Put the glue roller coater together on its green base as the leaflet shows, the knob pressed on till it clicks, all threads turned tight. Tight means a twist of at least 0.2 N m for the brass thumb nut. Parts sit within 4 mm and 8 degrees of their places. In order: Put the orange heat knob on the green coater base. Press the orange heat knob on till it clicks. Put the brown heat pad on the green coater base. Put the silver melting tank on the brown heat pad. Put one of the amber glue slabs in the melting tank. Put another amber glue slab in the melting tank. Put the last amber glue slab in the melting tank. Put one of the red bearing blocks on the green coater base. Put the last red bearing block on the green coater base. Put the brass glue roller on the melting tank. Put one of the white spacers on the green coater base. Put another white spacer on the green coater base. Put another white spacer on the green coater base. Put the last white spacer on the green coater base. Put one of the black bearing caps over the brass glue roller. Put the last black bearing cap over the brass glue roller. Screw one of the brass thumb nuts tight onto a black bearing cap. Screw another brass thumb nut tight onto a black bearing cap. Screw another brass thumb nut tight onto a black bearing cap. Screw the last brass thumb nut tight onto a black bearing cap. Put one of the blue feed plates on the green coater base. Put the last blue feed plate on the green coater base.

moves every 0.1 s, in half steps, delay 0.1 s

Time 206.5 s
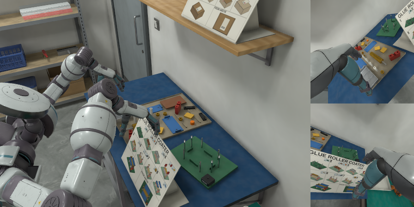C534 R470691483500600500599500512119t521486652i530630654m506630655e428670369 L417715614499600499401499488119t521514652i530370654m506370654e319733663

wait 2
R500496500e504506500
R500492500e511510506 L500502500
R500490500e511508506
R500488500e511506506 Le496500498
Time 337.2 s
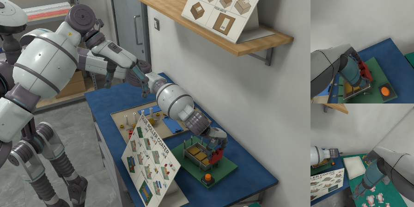C534 R468620455500600501593500464119t521486652i530630654m506630655e378622388 L558745504499600501421500438046t521486653i521396655m509444578e466671577

L500502502
L498502502
L498502500
L498500498
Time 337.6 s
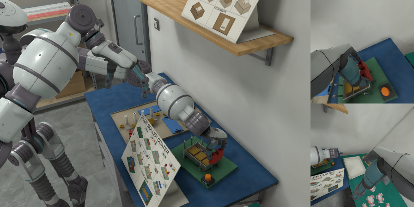C534 R468620455500600501593500464119t521486652i530630654m506630655e378622388 L558746504499600501421499438046t521486653i521396655m509444578e466671577

L500500498
L500502498
L500502498
L500500500
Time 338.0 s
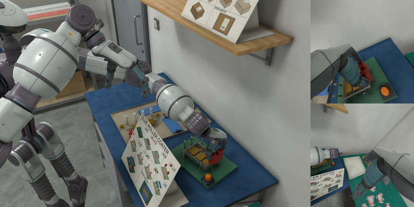C534 R468620455500600501593500464119t521486652i530630654m506630655e378622388 L558746504499600501421500438046t521486653i521396655m509444578e466672577

hold
hold
L498516500
L498534500
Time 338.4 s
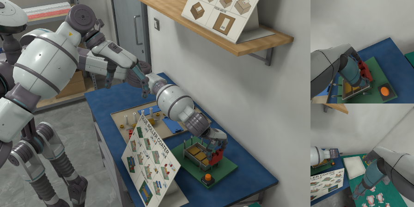C534 R468620455500600501593500464119t521486652i530630654m506630655e378622388 L559747504499600501421500438046t521486653i521396655m509444578e466672576

L498548500
L500548500
L500544500
L500536500500498500500
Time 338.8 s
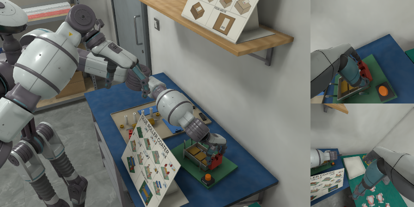C534 R468620455500600501593500464119t521486652i530630654m506630655e378622388 L558756504499600501421499438046t521486653i521396655m509444578e465676574

L500528500
L498520500
L498510500
hold
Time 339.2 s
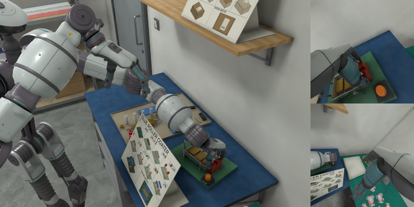C534 R468620455500600501593500464119t521486652i530630654m506630655e378622388 L558763504498600501422499438046t521486653i521396655m509444578e463680571

hold
Lt501482498i502519499
Lt500494500i500506500
L500502500t500501500i500499500
hold
Lt500501500
Lt500501500i501500500
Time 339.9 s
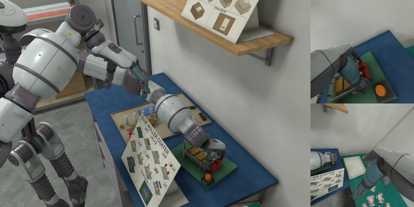C534 R468620455500600501593500464119t521486652i530630654m506630655e378622388 L558763504499600501422499438048t521488653i521394655m509444578e463680571

Lt500503500i500498500
Lt500508500i500494500m500501504
Li500494500m500500507
Lt500504500i500497500m500500507
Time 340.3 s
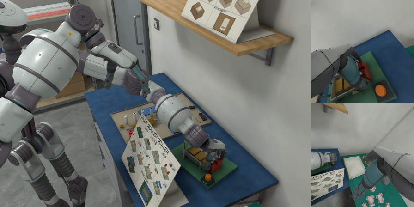C534 R468620455500600501593500464119t521486652i530630654m506630655e378622388 L558763504499600501422499438056t521493654i521389655m509445581e463680571

Li500501500m500500508
Li500501500m500501506
L500496500m500501505
L500474500m500500503e508482508
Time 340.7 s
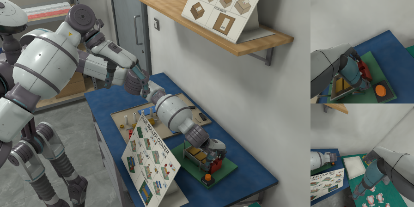C534 R468620455500600501593500464119t521486652i530630654m506630655e378622388 L558763504499600501422499438058t521496653i521389655m509446590e463680571

L500448500500502500500e514470520
L496432508500508500500e514468540
L486438522500514502500e514474564
L474456548500522502500e509480604
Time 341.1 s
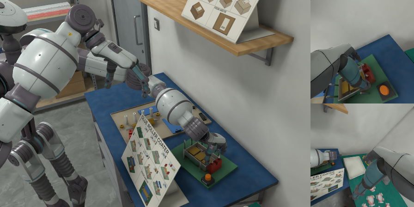C534 R468620455500600501593500464119t521486652i530630654m506630655e378622388 L558752505499600501419500441058t521496653i521389655m509445593e465675576

L459482574500530502500e499496638
L447498598498542502500e479516668
L439498608498550502500
L431496612498556500500
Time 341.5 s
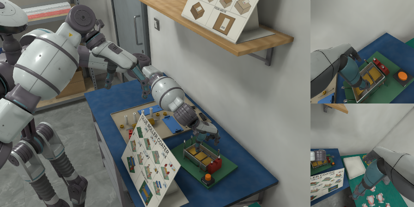C534 R468620455500600501593500464119t521486652i530630654m506630655e378622387 L548748522499600502407499464058t521496653i521389655m509445593e464674604

L425498609498560502500
L419502603500560502500e437468662
L419500595498560502500e431458647
L413502587498562504500e427456633
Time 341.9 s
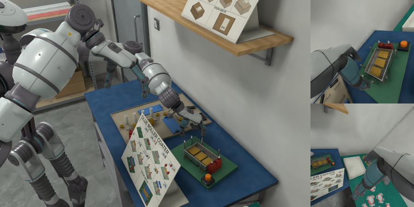C534 R468620455500600501593500464119t521486652i530630654m506630655e378622388 L532747544500600502400500507058t521496653i521389655m509445593e453670641

L407502581498562504500e423456619
L401502571498562502500e423456603
L398498563498560502500e425454589
L390500551498560504500e429456577
